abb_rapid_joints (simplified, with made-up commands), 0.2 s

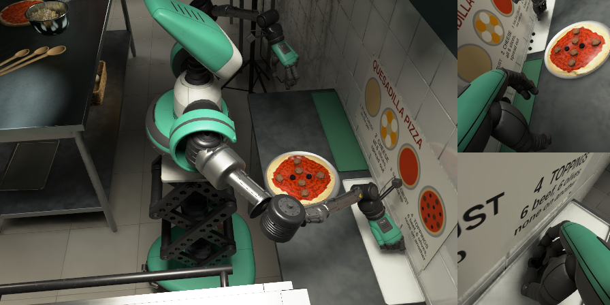R joints 82 56 -98 86 41 -67 125, 605 -376 5, 33 13 -93, 33 -94 -2, 8, tips 18 30 106, 18 62 107, 7 43 70, -10 41 62, -21 40 56. L joints 114 89 -89 138 108 -67 -3, 331 190 236, 1 1 -100, -59 81 0, 62, tips 15 -8 124, 24 -85 125, 6 -86 125, -9 -40 66, -21 -39 59. Torso joints 310. Base. Camera 32 -1015 1162, 6 68 -73, 100 -9 -1
T_ROB_R: MoveAbsJ [82.1,55.6,-98.4,85.8,41.2,-67.5,125.4], v10, fine, tool0;
T_ROB_R: g_MoveTo 7.7;
T_ROB_R: Set_thumb [17.6,29.8,106.0];
T_ROB_R: Set_index [18.0,61.6,107.3];
T_ROB_R: Set_middle [6.7,43.4,70.2];
T_ROB_R: Set_ring [-9.9,40.9,62.2];
T_ROB_R: Set_little [-21.5,39.7,56.4];
T_ROB_L: MoveAbsJ [113.9,89.0,-88.7,138.5,107.8,-66.8,-2.9], v10, fine, tool0;
T_ROB_L: g_MoveTo 62.3;
T_ROB_L: Set_thumb [14.5,-8.3,124.2];
T_ROB_L: Set_index [23.7,-85.3,125.4];
T_ROB_L: Set_middle [6.0,-85.9,125.2];
T_ROB_L: Set_ring [-9.5,-39.9,65.8];
T_ROB_L: Set_little [-21.0,-39.2,59.4];
Set_torso [309.9];
Set_base [0.0,0.0,0.0];

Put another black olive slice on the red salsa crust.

T_ROB_R: MoveAbsJ [83.9,57.4,-97.3,91.4,41.5,-71.9,125.0], v150, fine, tool0;
T_ROB_R: g_MoveTo 6.6;
T_ROB_R: Set_thumb [17.6,30.8,105.9];
T_ROB_R: Set_index [17.9,60.1,107.0];
T_ROB_R: Set_middle [6.7,43.4,70.1];
T_ROB_R: Set_ring [-10.0,40.7,62.5];
T_ROB_R: Set_little [-20.9,39.6,57.0];
T_ROB_L: MoveAbsJ [113.9,89.1,-88.7,138.5,107.9,-66.8,-2.9], v10, fine, tool0;
T_ROB_L: g_MoveTo 61.9;
T_ROB_L: Set_thumb [14.5,-8.2,124.2];
T_ROB_L: Set_index [23.6,-85.7,125.4];
T_ROB_L: Set_ring [-9.5,-40.0,65.3];
T_ROB_L: Set_little [-20.5,-39.3,59.3];
